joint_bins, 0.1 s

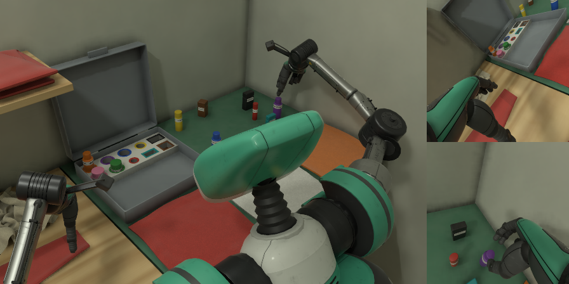R joints 136 74 -87 75 -113 78 -123, 666 -563 115, 21 15 -96, 60 -80 0, 38, tips 15 20 124, 24 74 125, 6 73 125, -10 40 66, -21 39 60. L joints 109 85 -45 125 100 -85 19, 491 273 131, -1 0 -100, -92 40 1, 96, tips 15 12 123, 21 -106 124, 4 -106 125, -13 -107 122, -28 -104 102. Torso joints 28. Base. Camera -194 457 789, 63 -53 -56, -64 -77 0

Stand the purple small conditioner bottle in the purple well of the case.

127 129 128 129 128 126 129 102 128 128 128 128 128 128 128 128 128 128 128 128 128 128 128 128 128 128 128 128 128 128 255 128 128 128 128 128 128 128 128 128 128 128 128 128 128 128 128 128 128 128
